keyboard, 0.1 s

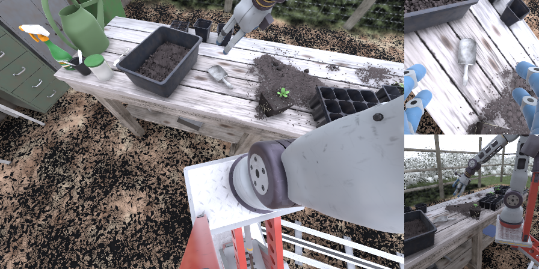R 115 253 485, -12 80 59, 76 -31 57, 108, tips 18 -63 148, 18 61 148, -18 61 148, -18 -61 148. Base. Camera 1470, 0 90 43, 100 0 0

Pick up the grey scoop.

> a1 f6 w7 q7 l5 x1 thumb 0 7 1 index 0 -9 1 middle 0 -9 2 ring 0 9 2
